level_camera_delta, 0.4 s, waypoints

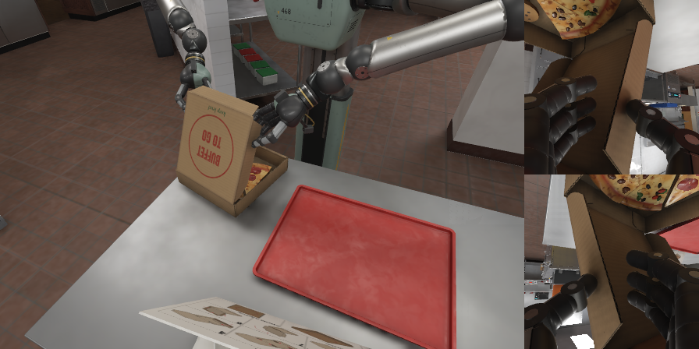R -205 441 771, 6 58 -81, 99 7 12, 28, tips 0 -23 144, 23 23 146, 0 23 146, -23 23 147. L -28 442 632, -79 59 -19, 18 -7 -98, 28, tips 0 23 145, 23 -23 147, 0 -23 147, -23 -23 146. Base. Camera 1526, -2 67 74, 100 3 0

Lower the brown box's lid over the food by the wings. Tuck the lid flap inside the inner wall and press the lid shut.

R505510515500466510486t500505499i500500500m500500500r500500500 L515510510492535497484t500496499i500500500m500500500r500500500 B500500500
